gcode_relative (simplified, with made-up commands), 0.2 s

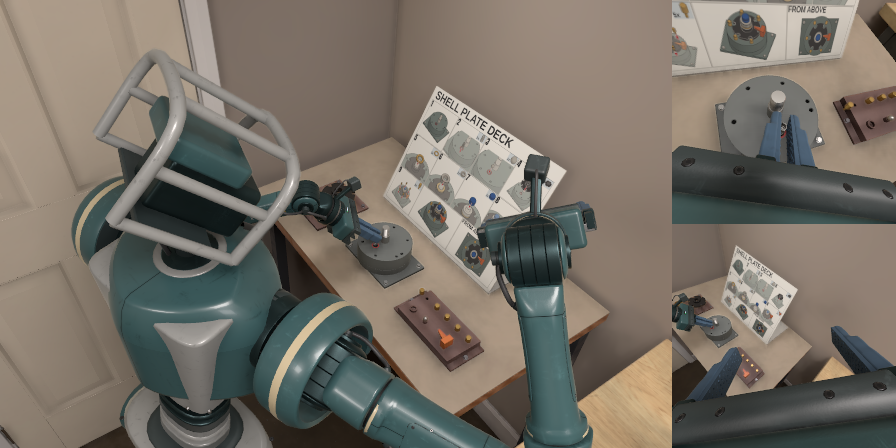R 350 -359 505, 83 25 -49, 47 -80 38, 110. L 539 33 93, 55 -54 -64, -70 -71 0, 9. Base. Camera -273 -513 1037, 57 46 -68, 63 -78 -1

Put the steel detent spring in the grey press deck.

T2 G91 G1 X0.5 Y-0.9 Z-4.0 A0.0 B0.0 C0.0 S0.0
